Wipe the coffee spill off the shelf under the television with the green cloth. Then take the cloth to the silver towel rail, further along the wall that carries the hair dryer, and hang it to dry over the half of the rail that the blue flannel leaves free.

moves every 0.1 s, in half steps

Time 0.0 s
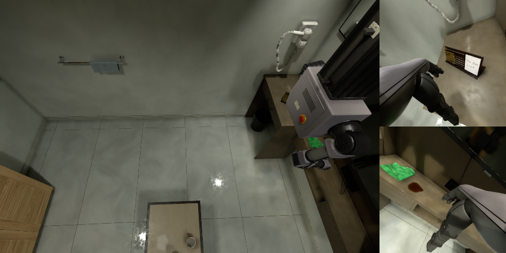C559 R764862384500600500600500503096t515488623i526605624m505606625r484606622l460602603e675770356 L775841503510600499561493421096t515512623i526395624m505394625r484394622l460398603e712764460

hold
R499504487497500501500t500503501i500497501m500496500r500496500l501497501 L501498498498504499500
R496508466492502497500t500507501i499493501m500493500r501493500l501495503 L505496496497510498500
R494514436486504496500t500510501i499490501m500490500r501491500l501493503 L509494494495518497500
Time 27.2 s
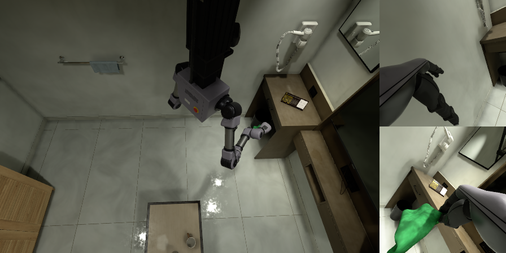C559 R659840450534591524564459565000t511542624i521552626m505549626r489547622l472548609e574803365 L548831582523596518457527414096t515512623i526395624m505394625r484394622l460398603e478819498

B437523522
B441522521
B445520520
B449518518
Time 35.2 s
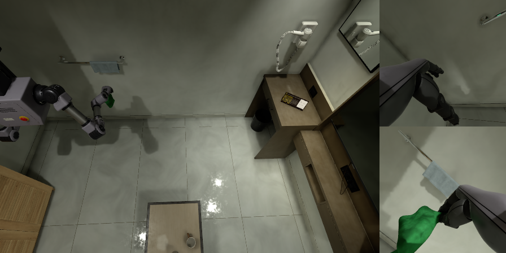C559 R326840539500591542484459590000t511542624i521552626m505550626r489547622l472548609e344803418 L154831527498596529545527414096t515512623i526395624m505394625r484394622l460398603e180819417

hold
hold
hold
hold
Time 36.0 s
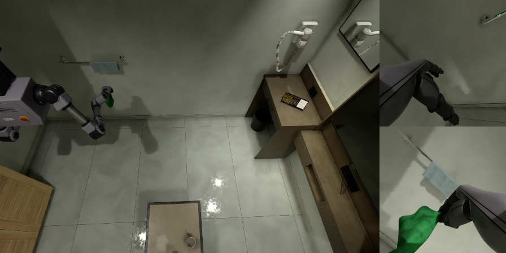C559 R326840539500591542484459590000t511542624i521552626m505550626r489547622l472548609e344803418 L154831527498596529545527414096t515512623i526395624m505394625r484394622l460398603e180819417

hold
hold
hold
hold
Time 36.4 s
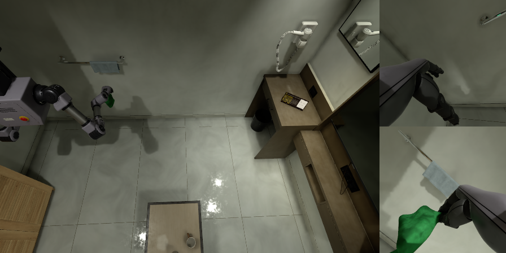C559 R326840539500591542484459590000t511542624i521552626m505550626r489547622l472548609e344803418 L154831527498596529545527414096t515512623i526395624m505394625r484394622l460398603e180819417

hold
hold
hold
hold
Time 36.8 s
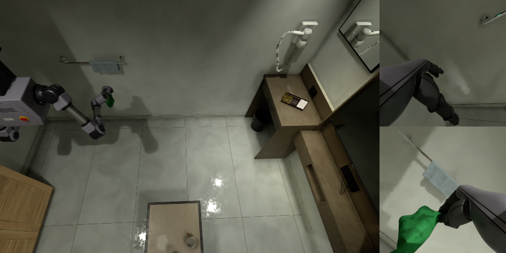C559 R326840539500591542484459590000t511542624i521552626m505550626r489547622l472548609e344803418 L154831527498596529545527414096t515512623i526395624m505394625r484394622l460398603e180819417

hold
hold
hold
Lr500502500
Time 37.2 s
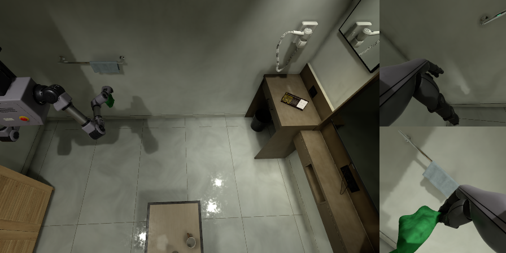C559 R326840539500591542484459590000t511542624i521552626m505550626r489547622l472548609e344803418 L154831527498596529545527414096t515512623i526395624m505394625r484394622l460398603e180819417

Lr502525500l502510504
Lr505555484l508539504
Lr504557458l512560482
Lr502535447l509549455
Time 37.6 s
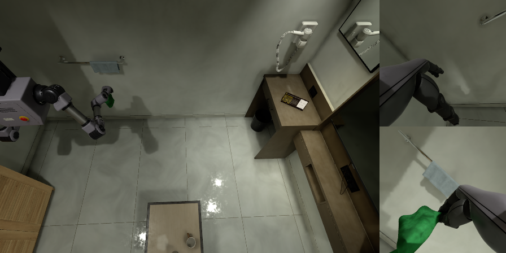C559 R326840539500591542484459590000t511542624i521552626m505550626r489547622l472548609e344803418 L154831526498596529545527415096t515512623i526395624m505394625r489456591l472454596e180819417

Lr500509467l504521459
Lr500501486l500501479
Lr500500496l500500494
R501496503501500498500 L501498503t500498501i500502501m500502500l500500495
